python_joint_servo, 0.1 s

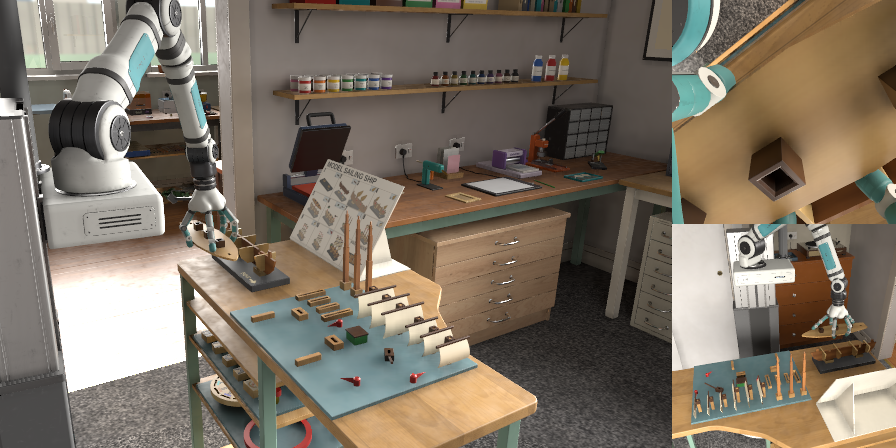R joints -53 46 108 -5 23 51, 375 398 122, 5 1 -100, 99 11 5, 103, tips 0 -60 146, 112 -37 129, 35 48 146, -34 48 146, -114 -37 128. Torso joints 859. Base. Camera -27 -1207 703, 42 85 -31, 90 -44 2
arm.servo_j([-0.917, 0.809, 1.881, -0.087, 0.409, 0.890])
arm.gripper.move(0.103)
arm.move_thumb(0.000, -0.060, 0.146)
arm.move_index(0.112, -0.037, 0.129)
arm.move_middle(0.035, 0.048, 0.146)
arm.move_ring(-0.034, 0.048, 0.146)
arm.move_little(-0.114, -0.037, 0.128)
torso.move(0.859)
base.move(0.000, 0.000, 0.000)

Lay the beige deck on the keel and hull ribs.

arm.servo_j([-0.878, 0.837, 1.814, -0.074, 0.448, 0.838])
arm.gripper.move(0.088)
arm.move_thumb(0.000, -0.046, 0.145)
arm.move_middle(0.032, 0.039, 0.145)
arm.move_ring(-0.031, 0.039, 0.145)
arm.move_little(-0.114, -0.037, 0.129)
